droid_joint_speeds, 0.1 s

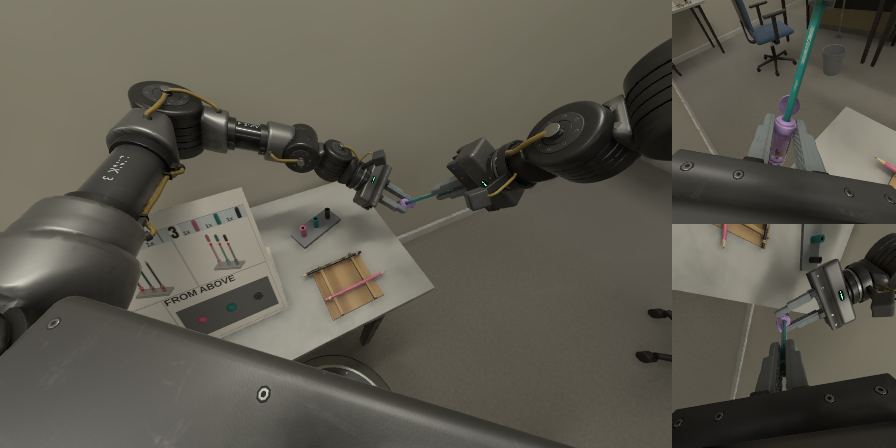R joints 109 36 -86 129 -69 -6 -153, 496 -105 237, 41 42 -81, 23 82 53, 6. L joints 93 25 -112 97 -7 16 -122, 548 -50 135, 1 -89 -46, -92 18 -35, 23. Torso joints 610. Base. Head 14 52. Camera 123 19 549, 60 15 -78, 25 -97 0

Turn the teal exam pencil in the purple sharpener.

[-0.08, 0.01, 0.04, -0.03, -0.01, -0.03, 1.65, 1.00, 0.00, 0.00, 0.00, 0.00, 0.00, 0.00, 0.00, 1.00, 0.000, 0.000, 0.000, 0.00, 0.00, 0.00]
